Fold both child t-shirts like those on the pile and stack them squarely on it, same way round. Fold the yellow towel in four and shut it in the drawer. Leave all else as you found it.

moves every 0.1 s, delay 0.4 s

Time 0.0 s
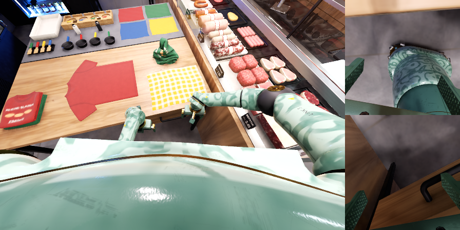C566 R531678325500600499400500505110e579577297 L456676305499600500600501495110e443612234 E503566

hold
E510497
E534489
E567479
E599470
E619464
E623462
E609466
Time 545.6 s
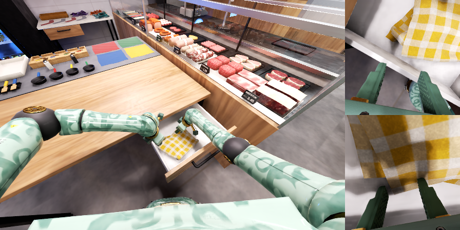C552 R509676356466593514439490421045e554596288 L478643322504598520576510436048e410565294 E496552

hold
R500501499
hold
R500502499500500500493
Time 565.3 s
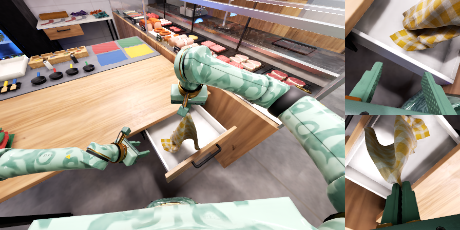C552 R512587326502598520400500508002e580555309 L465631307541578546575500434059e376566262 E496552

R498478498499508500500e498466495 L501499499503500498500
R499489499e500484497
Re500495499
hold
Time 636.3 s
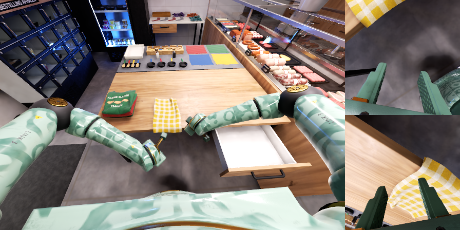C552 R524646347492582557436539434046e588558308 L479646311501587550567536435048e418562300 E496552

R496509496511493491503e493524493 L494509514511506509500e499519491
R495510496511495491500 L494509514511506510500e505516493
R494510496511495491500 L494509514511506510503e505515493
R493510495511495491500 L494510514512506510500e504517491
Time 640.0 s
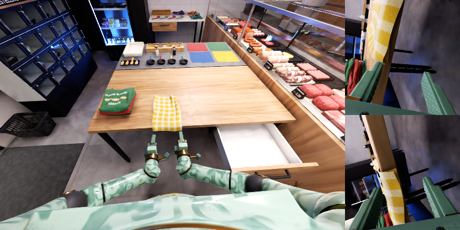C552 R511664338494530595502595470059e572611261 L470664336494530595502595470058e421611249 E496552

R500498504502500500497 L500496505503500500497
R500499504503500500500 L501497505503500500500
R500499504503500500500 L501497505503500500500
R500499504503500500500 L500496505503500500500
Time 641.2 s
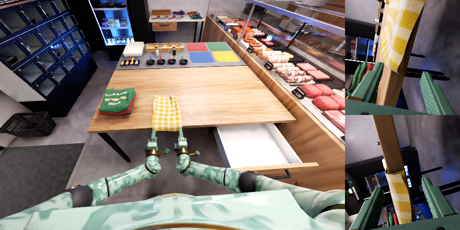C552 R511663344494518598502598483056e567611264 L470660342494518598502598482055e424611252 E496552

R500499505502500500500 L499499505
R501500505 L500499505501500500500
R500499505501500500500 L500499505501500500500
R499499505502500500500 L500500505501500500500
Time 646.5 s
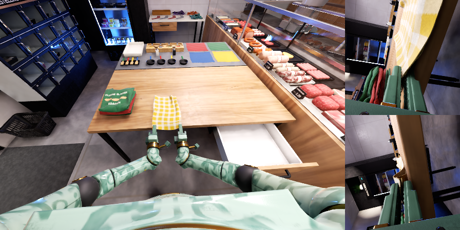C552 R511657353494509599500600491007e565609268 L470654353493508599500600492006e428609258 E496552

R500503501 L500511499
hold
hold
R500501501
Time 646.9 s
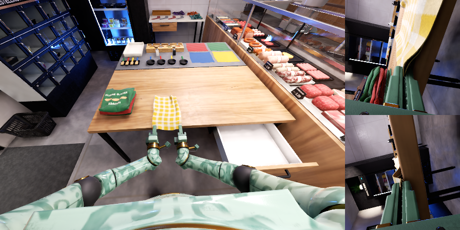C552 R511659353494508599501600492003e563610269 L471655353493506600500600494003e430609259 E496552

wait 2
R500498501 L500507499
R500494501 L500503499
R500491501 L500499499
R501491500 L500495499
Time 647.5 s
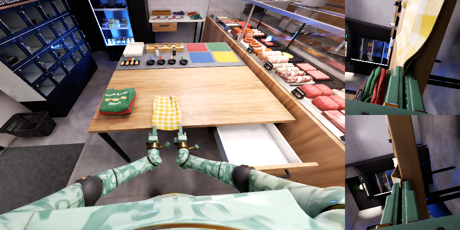C552 R511659353494508599500600492003e562610269 L471655353493505600500600495003e431609260 E496552

R501491500500500500500 L500491499
R500492500 L500491499
R500495500 L500494499
hold
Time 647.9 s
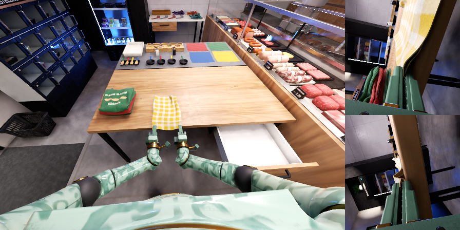C552 R511657352494509599500600491003e564609268 L470655352493508599500600492003e429609258 E496552

hold
hold
hold
Re501496508
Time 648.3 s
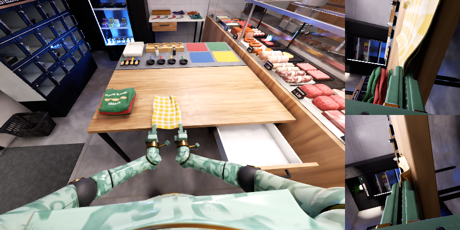C552 R511654353494509599500600491003e567609268 L470651352493509599500600491003e426609257 E496552

Re502492517
Re502490520
R499500500e500489520
R499499500e499488521
Re497488520
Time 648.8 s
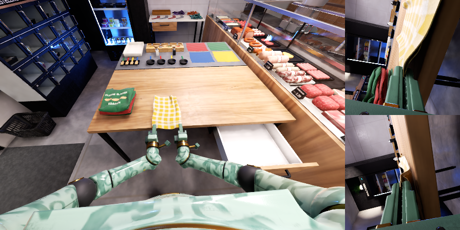C552 R511654352494509599500600491003e567609269 L470651352493509599500600491003e426609257 E496552

Re496488519
R500497501498500500500 L500498500498500500500
R500494501495500500500e508491510 L500495500495500499500
R500490501491500500500e514489511 L500491500492500499500
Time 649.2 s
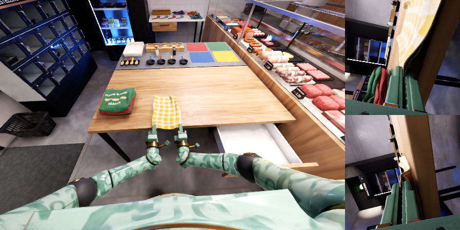C552 R511654352494509599500600491003e567604278 L471651352493509599500600491003e426609257 E496552

R500487501488500499500e518487512 L499488501489500499500
R500485501487500499500 L500485502487501499500
R500483502487500499500 L500484501487501499500
R500482502487500499500 L500484501487500499500
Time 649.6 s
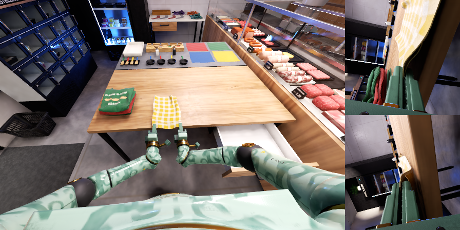C552 R511653353494513599500599487003e568599284 L470650352493512599501599488003e425609257 E496552

R499483501486500500500 L500483501486500499500
R500482501486500500500 L500482501486500499500
R500479501487500499500 L500480502487500499500
R500477501487500499500e506482513 L500478502487500499500
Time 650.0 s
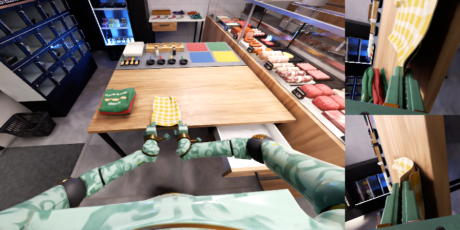C552 R511646353494532595502595468003e576593289 L470645353494531595502595469003e418607257 E496552

R500476502486501499500 L500476502486500499500
R500476502486501499500 L500476502486499500500
R500477501487500499500 L500476501487499500500
R500476501488500500500 L501475501488500499500
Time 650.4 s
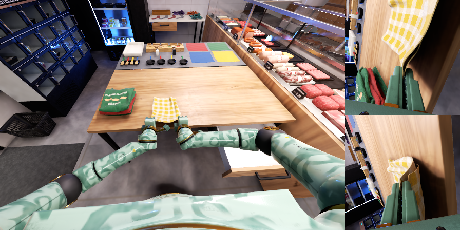C552 R511638354494551586503586449003e581587293 L470637353495550586503587450003e416605260 E496552

R500475500488500500500 L501475501489500499500e510493516
R500475500489500499500 L500475500489500500500
R499475500490500499500 L500475500490500500500
R499474499491500500500 L500474499491500499500
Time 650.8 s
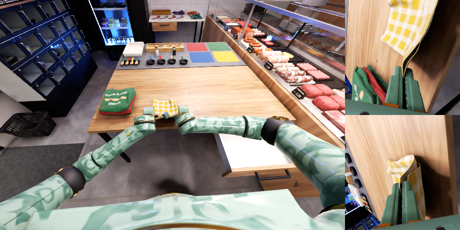C552 R511628354495567574504574433003e583580299 L470626354495567574504574433003e419603266 E496552

R500474499491500500500 L500474499491500499500
R500475499491500499500 L500474500491499500500
R500475499491501499500 L500475500491499500500
R500474498491501499500 L500474499491500500500
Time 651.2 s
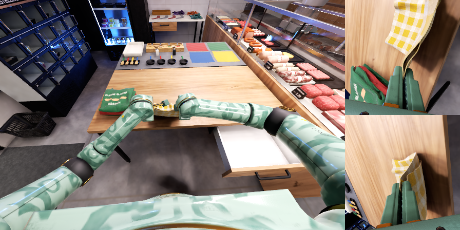C552 R511616355496579562505562422003e583573303 L470615354497578562505562422003e424600273 E496552

R500473498492500500500 L500474498492500500500
R500473498494500500500 L500473497493499500500
R500475497495500500500 L501473498495500500500e500480519
R500475497495500500500 L500475498495500501500e462465530
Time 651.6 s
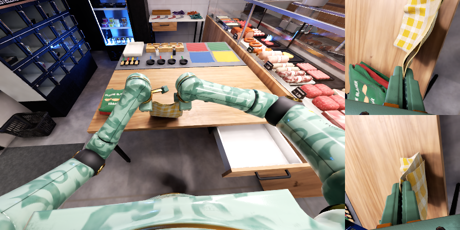C552 R511605354497586551505551414003e582565307 L470604354498586551506551414003e433597279 E496552

R499474497494500499500 L496476496494500500500e455457530
R499473497494500499500 L496475495494500499500e462454525
R500473496495500500500 L498474495494499500500e470453521
R501477496496500500500 L499477496494499500500e478459516
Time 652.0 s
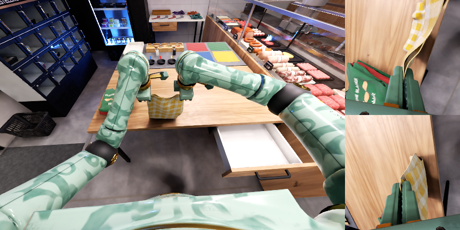C552 R511593353497591542505542409003e580556310 L471592353499591542505542409003e440591286 E496552

R501482497497500500500 L499483497e487470510
R500489498498500500500 L499490498498500499500
L499496498
L499499499499500500500
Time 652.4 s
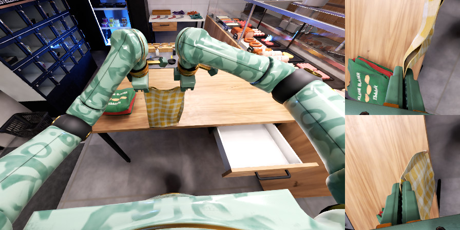C552 R511582352498594534506534406003e579547312 L470580352498594535505535407003e424571297 E496552

hold
hold
hold
R500499499
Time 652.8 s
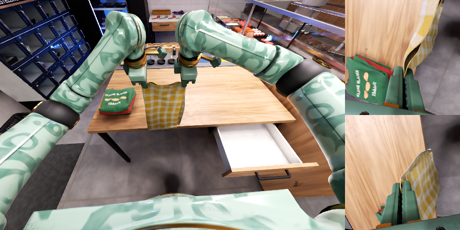C552 R511577351498595531506531405003e579543313 L470575351499595532506532405003e420563299 E496552

hold
hold
B501498497
B503491488
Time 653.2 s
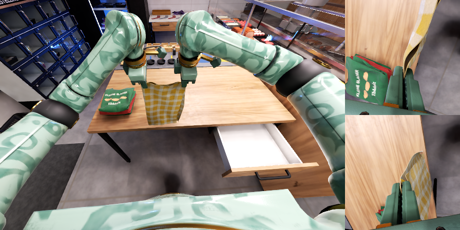C552 R511577351498595531506531405003e579543312 L470575351499595531506531405003e420562300 E496552

B505480474
B508470460
B510461448
B512454439
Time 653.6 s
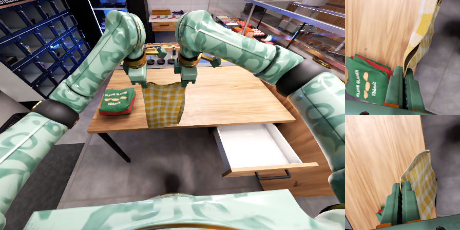C552 R511577351498595531506531405003e579543313 L470575351499595531506531405003e420563300 E496552

B513448433
B513446430
B512447430
B512450433
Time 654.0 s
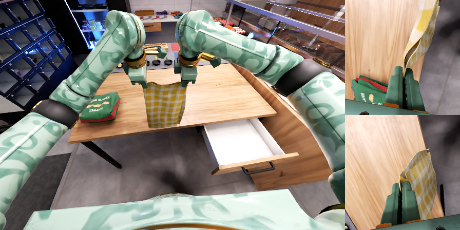C552 R511577351498595531506531405003e579542312 L470575351499595531506531405003e420563299 E496552

B511455440
B509462449
B508470460
B506480474
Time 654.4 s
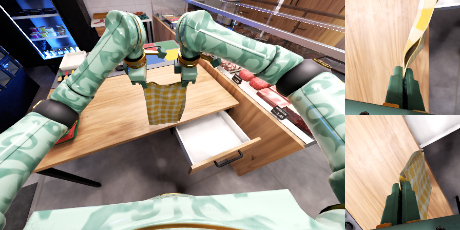C552 R511577351498595531506531405003e578542312 L470575351498595531506531405003e419562299 E496552

B503491488
hold
hold
hold
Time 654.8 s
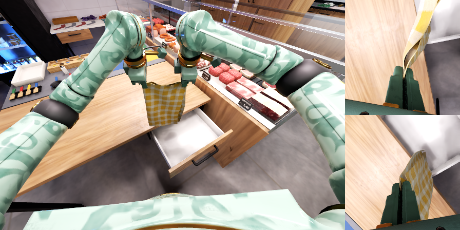C552 R511577351497595531506531405003e578543312 L470575351498595531506531405003e419562299 E496552

hold
hold
hold
hold
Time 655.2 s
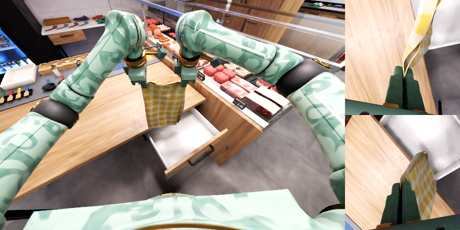C552 R511577351498595531506531405003e579543313 L470575351499595531506531405003e420562300 E496552

hold
hold
hold
hold
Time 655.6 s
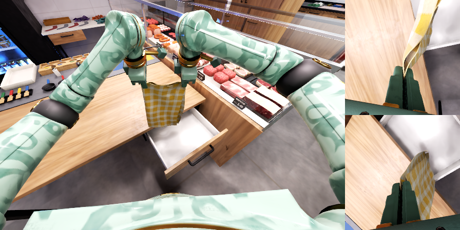C552 R511577351498595531506531405003e579542312 L470575351499595531506531405003e420562300 E496552

hold
hold
hold
hold
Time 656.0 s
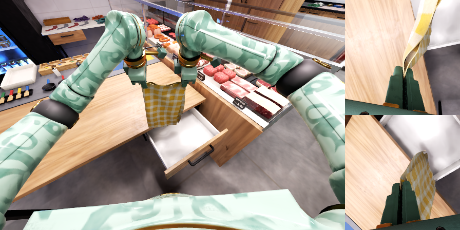C552 R511577351498595531506531405003e579542312 L470575351499595531506531405003e420562300 E496552

hold
hold
hold
R503500499500499500500 L503499496500499500500
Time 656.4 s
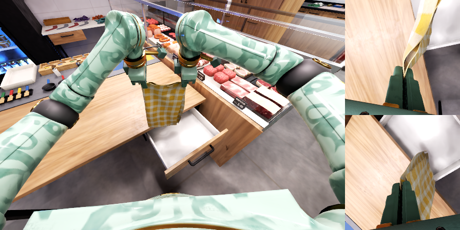C552 R511577351498595531506531405003e579543312 L470575351499595531506531405003e420562300 E496552

R506500498499497500500 L506500493499497500500
R509500497498495500500 L510501490498495500500e496484504
R512501496498494500500 L513501487497494500500e495478505
R513502495498494499500 L513501485497493500500e498478505
R513502495498494499500 L513501485498493499500e500480504
R512502495498493500500 L514502486498494499500e501481504
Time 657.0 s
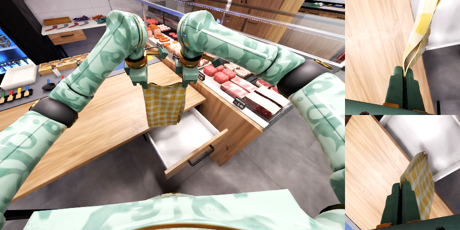C552 R512577351497595530508531405003e580543312 L471575349498595531508531405003e420561300 E496552

R512503495498493500500 L514503486497494500500e505485504
R512504495498494499500 L514503486497494500500
R512503494498494499500 L514502486498494500500
R512504494497495499500 L514503486498494499500
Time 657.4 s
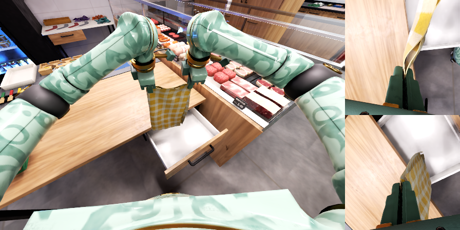C552 R517578349495596527517528405003e585545310 L477576344495596527518528406003e418552302 E496552

R512505494497495499500 L514504486497495499500
R512506494498496499500 L513506487497496499500
R511507493498496499500 L514507487498496499500
R511508493497496499500 L513508487498496499500
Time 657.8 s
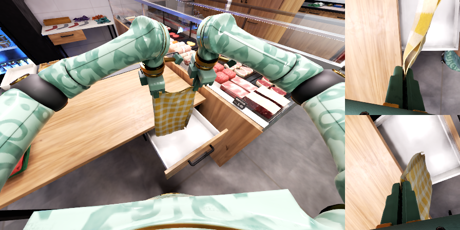C552 R523579347493597524527525407003e591547308 L484578337493597523526524407003e421546304 E496552

R511508493497496499500 L513508487498496499500
R511509493498495499500 L513508487498496499500
R511509493498495499500 L513508488497495499500e511505501
R511509493498496499500 L513509487497495499500
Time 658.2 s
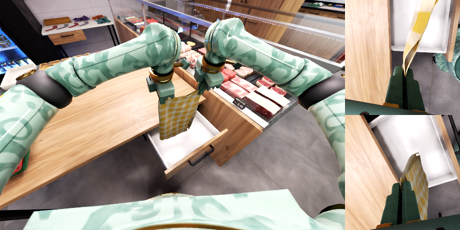C552 R528582345493598520534521408003e595549305 L490580332493598519533521408003e425545305 E496552

R511509493497495499500 L513509487498495499500
R510509493497495499500 L513509487498496499500
R510509492498496499500 L512509487497496499500
R510509492498496499500 L512509487497496498500
